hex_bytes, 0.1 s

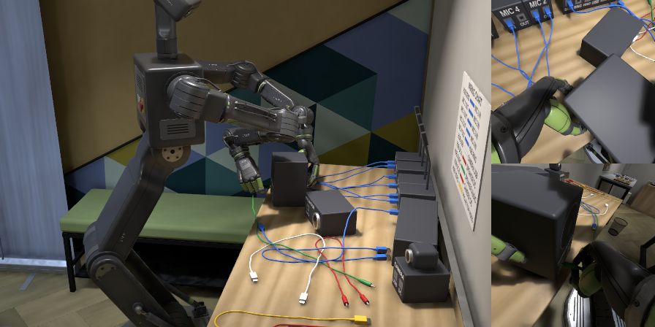R 58 772 1784, 42 91 1, 7 -2 -100, 0, tips 15 44 104, 20 50 107, 6 45 61, -10 43 56, -22 42 51. L 174 728 1814, -55 78 -31, -83 -45 33, 65, tips 15 -4 125, 24 -83 125, 7 -85 125, -10 -40 66, -21 -39 60. Base. Camera 794, 0 35 94, 100 0 0

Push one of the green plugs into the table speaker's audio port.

800800800800800800FEE8008008008008008008008008008008008008008008008008008008008008005738008008007FF7F380D800800800800800800800800800800800800
